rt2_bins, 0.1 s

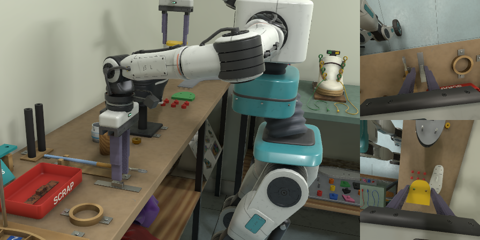R 432 -277 263, 0 0 -100, 100 1 0, 72. L 347 458 38, 0 0 -100, 0 100 0, 30. Base. Camera -19 1282 485, 24 -91 -32, -96 -27 4

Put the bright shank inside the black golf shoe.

0 128 128 128 128 128 128 124 130 131 120 128 128 128 195 128 128 128
